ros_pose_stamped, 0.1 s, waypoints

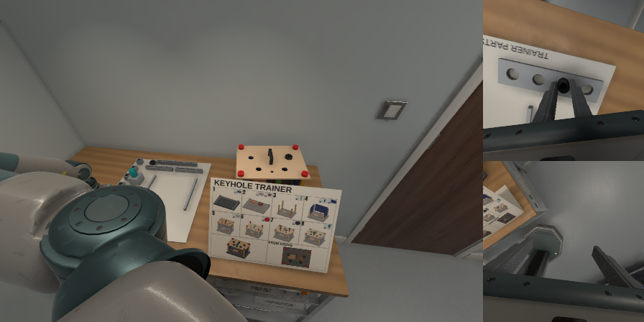R 467 -233 502, 0 0 -100, 0 -100 0, 128. L 4 750 35, 0 0 -100, -89 45 0, 26. Base. Head 47 41. Camera 109 64 720, 51 56 -66, 74 -68 0
right_pose: {position: {x: 0.4667, y: -0.2330, z: 0.5020}, orientation: {x: -1.000, y: 0.000, z: 0.001, w: 0.001}}
right_gripper: {position: 0.1280}
left_pose: {position: {x: 0.0043, y: 0.7503, z: 0.0350}, orientation: {x: 0.524, y: -0.852, z: -0.001, w: 0.000}}
left_gripper: {position: 0.0260}
base: {forward: 0.0000, left: 0.0000, turn_left: 0.000}
head: {pan: 0.828, tilt: 0.715}

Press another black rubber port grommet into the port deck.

right_pose: {position: {x: 0.4664, y: -0.2335, z: 0.5020}, orientation: {x: -1.000, y: 0.000, z: 0.000, w: 0.002}}
left_pose: {position: {x: 0.0047, y: 0.7509, z: 0.0347}, orientation: {x: 0.524, y: -0.852, z: -0.001, w: -0.003}}
left_gripper: {position: 0.0000}
base: {forward: -0.0003, left: 0.0003, turn_left: 0.000}
head: {pan: 0.823, tilt: 0.713}
